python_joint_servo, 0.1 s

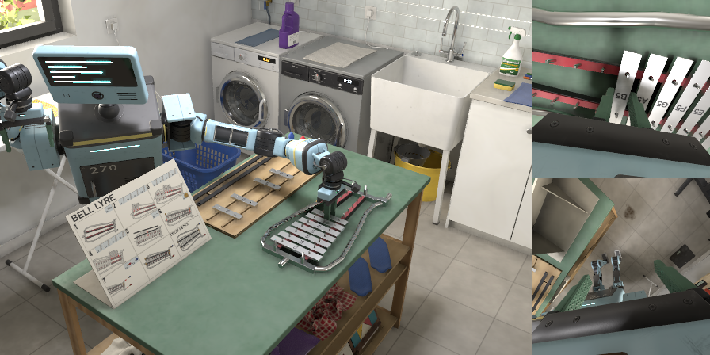R joints 14 140 55 102 -36 102 -131, 361 -238 385, 0 0 -100, 0 -100 0, 110. L joints 98 65 -50 47 -111 99 14, 496 691 38, 1 0 -100, 60 -80 0, 26. Torso joints 379. Base. Camera 1956 20 1145, -82 25 -51, 29 96 0
right.servo_j([0.251, 2.437, 0.953, 1.772, -0.622, 1.783, -2.286])
right.gripper.move(0.110)
left.servo_j([1.708, 1.138, -0.865, 0.813, -1.935, 1.720, 0.241])
left.gripper.move(0.026)
torso.move(0.379)
base.move(0.000, 0.000, 0.000)

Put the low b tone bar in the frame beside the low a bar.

right.servo_j([0.250, 2.436, 0.953, 1.771, -0.623, 1.783, -2.288])
left.servo_j([1.706, 1.138, -0.864, 0.815, -1.935, 1.719, 0.249])
left.gripper.move(0.039)
